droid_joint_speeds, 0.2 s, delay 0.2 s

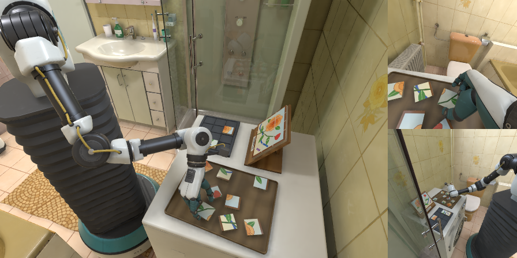R joints 1 34 81 -3 -105 154, 285 -592 36, 18 -36 -92, -90 -44 0, 38, tips 15 10 124, 15 83 125, 6 44 74, -10 40 66, -22 40 59. Torso joints 445. Base. Camera 108 -892 674, 34 67 -66, 88 -48 -4

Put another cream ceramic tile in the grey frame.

[0.05, -0.08, -0.18, -0.09, 0.14, -0.01, 0.60, 0.000, 0.000, 0.000, 0.000, 0.000, 0.000, 0.000, 0.000, 0.000, 0.000, 0.000, 0.000, 0.000, 0.000, 0.000, 0.000, 0.000, 0.000, 0.00]
